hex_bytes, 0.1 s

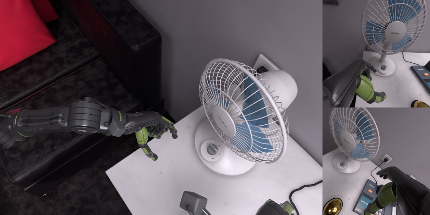R 159 522 31, 0 100 0, 81 0 59, 96, tips 15 -12 123, 21 106 124, 4 106 125, -13 107 122, -28 104 102. L 5 661 237, 50 74 -45, -67 0 -74, 43, tips 15 -7 124, 15 -86 125, 7 -43 74, -10 -40 66, -22 -39 60. Camera 1667, 0 88 47, 100 0 0

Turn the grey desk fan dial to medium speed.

8008008008008008000008008008008008008008008008008008008008008008008008008008008008008E8800800800800800800800800800800800800800800800
